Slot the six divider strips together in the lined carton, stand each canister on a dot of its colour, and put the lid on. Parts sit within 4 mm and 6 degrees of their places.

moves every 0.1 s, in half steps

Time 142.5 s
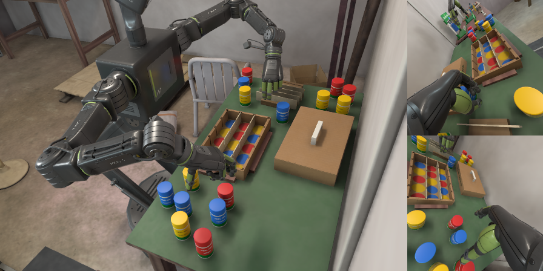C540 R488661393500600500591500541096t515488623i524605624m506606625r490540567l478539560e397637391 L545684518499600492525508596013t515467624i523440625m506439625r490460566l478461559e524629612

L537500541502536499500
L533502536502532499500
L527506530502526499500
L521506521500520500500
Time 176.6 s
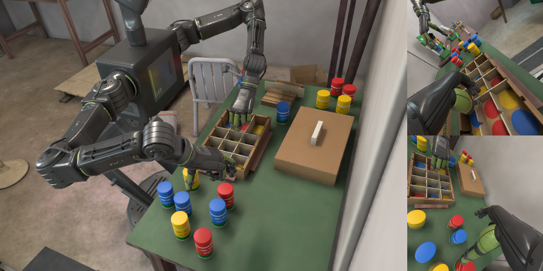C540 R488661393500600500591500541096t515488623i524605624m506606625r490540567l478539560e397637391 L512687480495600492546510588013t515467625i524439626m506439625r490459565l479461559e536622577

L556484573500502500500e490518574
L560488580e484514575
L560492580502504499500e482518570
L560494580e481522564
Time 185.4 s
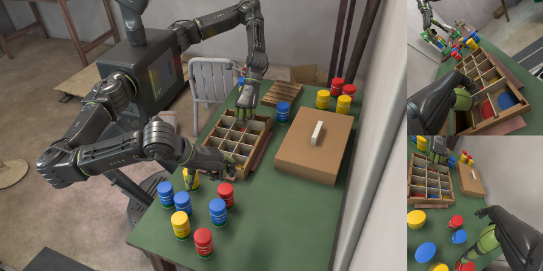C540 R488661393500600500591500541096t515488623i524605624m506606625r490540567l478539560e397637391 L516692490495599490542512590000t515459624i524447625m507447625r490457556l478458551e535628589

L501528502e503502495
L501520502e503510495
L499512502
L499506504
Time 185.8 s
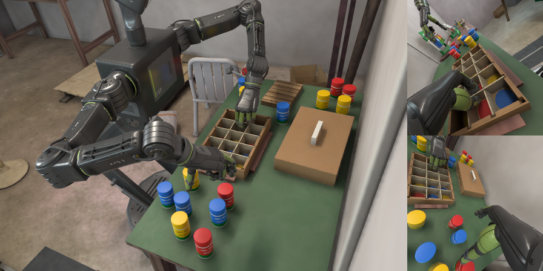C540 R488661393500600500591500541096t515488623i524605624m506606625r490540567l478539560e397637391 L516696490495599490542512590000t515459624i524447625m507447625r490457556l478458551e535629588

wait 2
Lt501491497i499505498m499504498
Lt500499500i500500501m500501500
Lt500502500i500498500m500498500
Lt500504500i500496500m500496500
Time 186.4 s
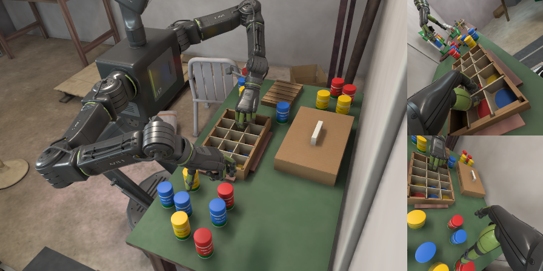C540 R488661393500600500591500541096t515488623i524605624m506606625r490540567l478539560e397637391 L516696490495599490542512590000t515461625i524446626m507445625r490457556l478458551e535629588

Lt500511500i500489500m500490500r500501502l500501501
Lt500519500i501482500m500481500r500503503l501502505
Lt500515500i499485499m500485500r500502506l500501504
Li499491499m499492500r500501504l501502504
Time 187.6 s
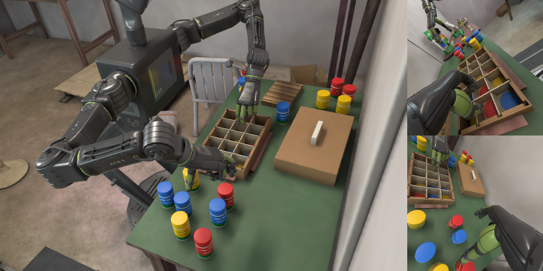C540 R488661393500600500591500541096t515488623i524605624m506606625r490540567l478539560e397637391 L519687491495599490538511592036t515479624i524428626m506428625r490460565l478461559e534625590

L555456511502470499500e487466518
L562466512502466499500e486466516
L563476511501466498500e489474512
L565482510502464499500e490478509
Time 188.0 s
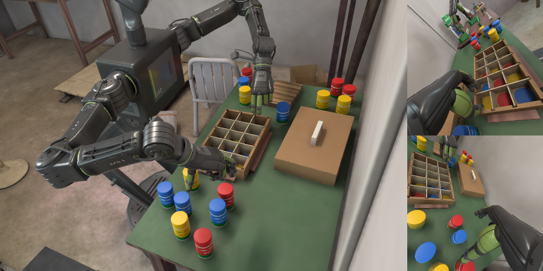C540 R488661393500600500591500541096t515488623i524605624m506606625r490540567l478539560e397637391 L532680493498600490514510598036t515479624i524428626m506428625r490460566l478461559e531619594

L568484512502464499500e491478505
L564488513502464499500
L564488513502464499500
L565492510502464499500
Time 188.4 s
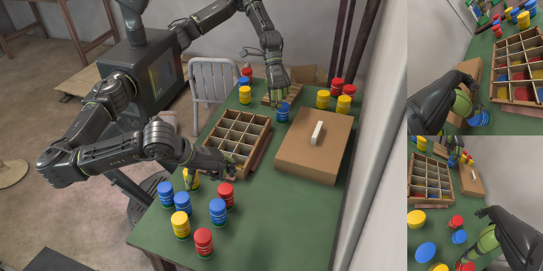C540 R488661393500600500591500541096t515488623i524605624m506606625r490540567l478539560e397637391 L547677495500600492486508599036t515479624i524428626m506428625r490460566l478461559e529614595

L565494510504466499500
L565496510504464499500e503494489
L565494510502464499500
L564496513502464499500e505504488
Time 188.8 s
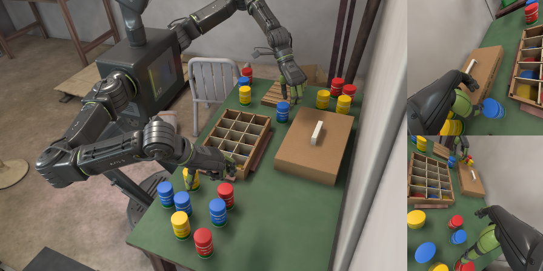C540 R488661393500600500591500541096t515488623i524605624m506606625r490540567l478539560e397637391 L561677496502600494460506592036t515479624i524428626m506428625r490460566l478461559e530613592

L564498513502464499500e506508486
L565498510502464499500
L565496510502464499500
L563498511502464499500
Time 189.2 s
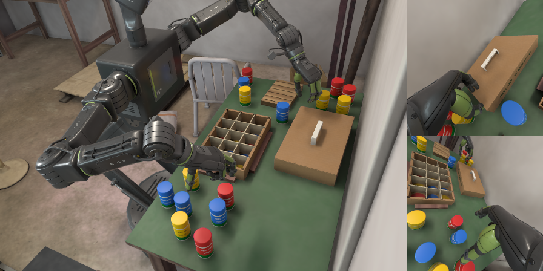C540 R488661393500600500591500541096t515488623i524605624m506606625r490540567l478539560e397637391 L575676498502600496439505579036t515479624i524428626m506428625r490460566l478461559e531613588

L565498510501466502500e511510474
L566498512501464502500e513514471
L566500512502464499500
L563500511502466499500
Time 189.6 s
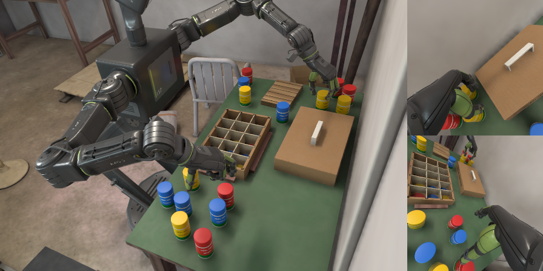C540 R488661393500600500591500541096t515488623i524605624m506606625r490540567l478539560e397637391 L591677500502600498418503557036t515479624i524428626m506428625r490460566l478461559e533615581

L565498510501464502500
L565500510501464502500
L561500510502466499500
L553502510502470499500
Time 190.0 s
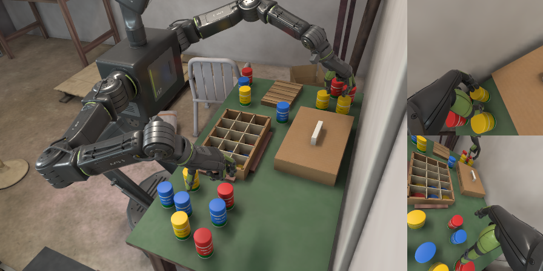C540 R488661393500600500591500541096t515488623i524605624m506606625r490540567l478539560e397637391 L606677502500600499406500533036t515479624i524428626m506428625r490460566l478461559e535617571

L542502509500476500500
L531504508500482500500
L520508505499490498500
L507508504499496498500
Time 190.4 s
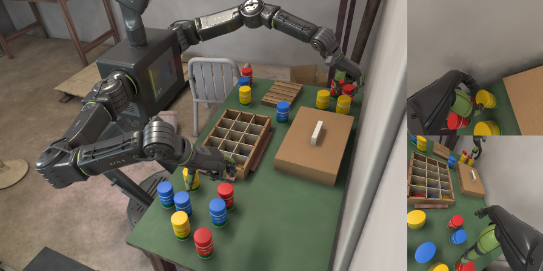C540 R488661393500600500591500541096t515488623i524605624m506606625r490540567l478539560e397637391 L613679503499600499402500520036t515479624i524428626m506428625r490460566l478461559e536621564

L501506504
L499504502
hold
hold
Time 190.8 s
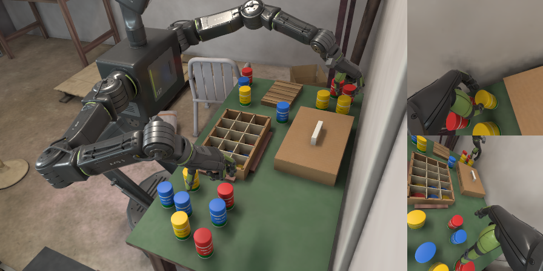C540 R488661393500600500591500541096t515488623i524605624m506606625r490540567l478539560e397637391 L613680503500600499402500519036t515479624i524428626m506428625r490460566l478461559e536621564

hold
R502498514t500511501i500485501m500488500
R506500527500498500500
R510502543t500513501i500487500m500488500
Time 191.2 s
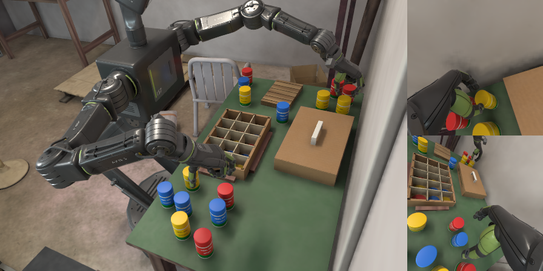C540 R489662396500600500591500541081t515498624i524591626m506596625r490540567l478539560e397637391 L613680503500600499402500519036t515479624i524428626m506428625r490460566l478461559e536621564

R512502555500496500500t500512500i500491500m500488500
R516504570500494500500t500511500i500495500m500489500
R520506584500494500500t500505500i500495500m500495500
R523508595500494500500i500500499
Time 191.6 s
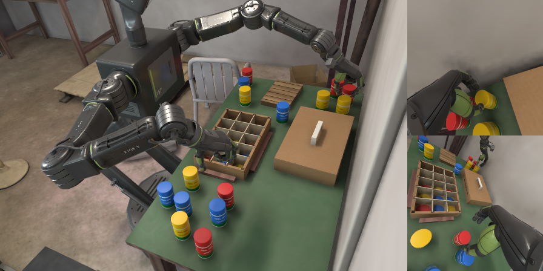C540 R493663412500600500589500545062t515508624i524585625m506586625r490540567l478539560e401637390 L613680503500600499402500519036t515479624i524428626m506428625r490460566l478461559e536621564

R523508602500494500500t500507500i500496500m500497500r500501499l501500499
R524508605500494500500t500502500i500499500m500498500e545490498
R525508603500494500500t500507500i500495501m500496500e554490499 Le498494494
R526508605499492498500t500498500i500501500m501500500e563492501
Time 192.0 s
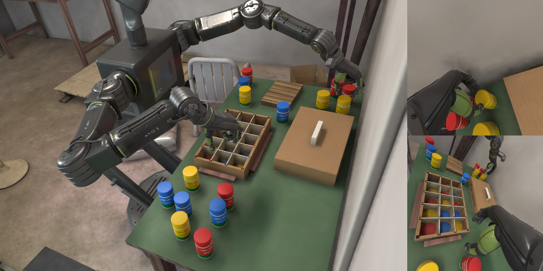C540 R499665435500600499587501549055t515512624i524582626m506583625r490541566l479539559e411636390 L613680503500600499402500519036t515479624i524428626m506428625r490460566l478461559e536621563

R524508605501492498500e570494505
R523508604500494500500m500501500
R523508604500494500500
R523508604500492500500
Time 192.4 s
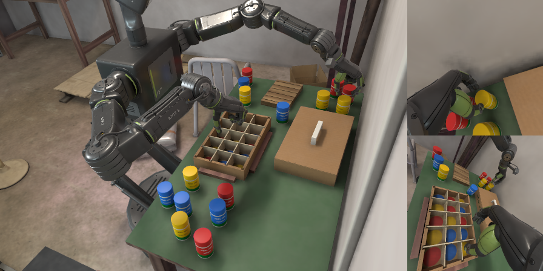C540 R503668455500600499585501553059t515510624i524584625m506584625r490541566l479539559e428634392 L613680503500600499402500519036t515479624i524428626m506428625r490460566l478461559e536620563

R523508604502492499500
R523508604502494499500
R523510604499494498500e592488544
R525508603499492498500e590486551
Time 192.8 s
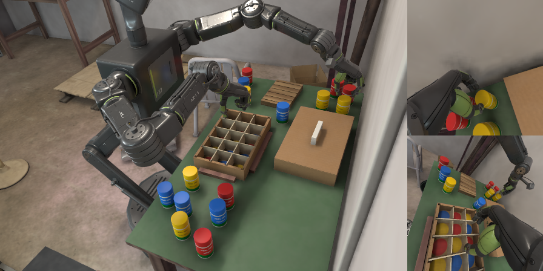C540 R510670480500600499581501559059t515510624i524584625m506584625r490541566l479539559e449632400 L613680503500600499402500519036t515479624i524428626m506428625r490460566l478461559e536620563

R523508604502492499500
R523510602502494499500
R522512600499494498500
R523510602499494498500
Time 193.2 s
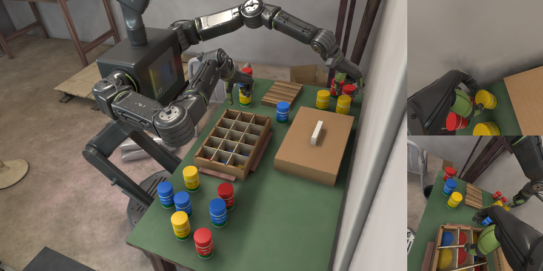C540 R515673503500600499578501563059t515510624i524584625m506584625r490541566l479539559e467631414 L614680504500600499402500519036t515479624i524428626m506428625r490460566l478461559e536620563

R523510604502492499500e567500583
R523512602502492499500e557496582
R522512598501494498500e551504585
R518510586499494498500e540506576
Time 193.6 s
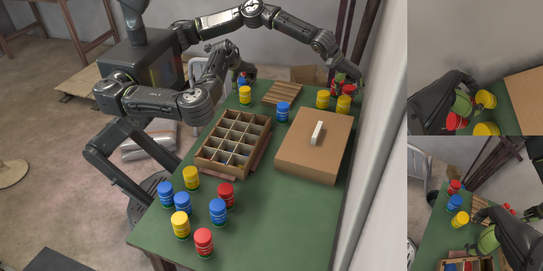C540 R521676525500600500574500567059t515510624i524584625m506584625r490541566l479539559e481631433 L614680504500600499402500519036t515479624i524428626m506428625r490460566l478461559e536620563

R515510573
R510512555502496499500
R507508538
R503510518
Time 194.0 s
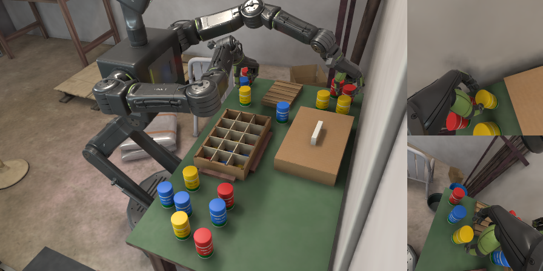C540 R523679537500600500573500569059t515510624i524584625m506584625r490541566l479539559e486633445 L614680504500600499402500519036t515479624i524428626m506428625r490460566l478461559e536620563

R499510504
hold
R497500497
R498500499
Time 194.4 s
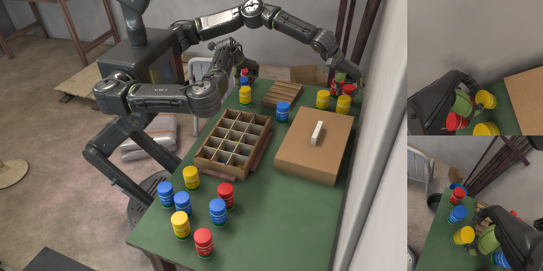C540 R523680537500600500573500569059t515510624i524584625m506584625r490541566l479539559e486634445 L614680504500600499402500519036t515479624i524428626m506428625r490460566l478461559e536620563

hold
hold
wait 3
R495494497
hold
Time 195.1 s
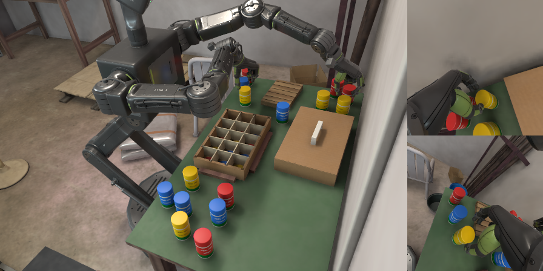C540 R523680536500600500573500569059t515510624i524584625m506584625r490541566l479539559e486634445 L614680504500600499402500519036t515479624i524428626m506428625r490460566l478461559e536620563

hold
hold
R495510497
R495522495500498500500
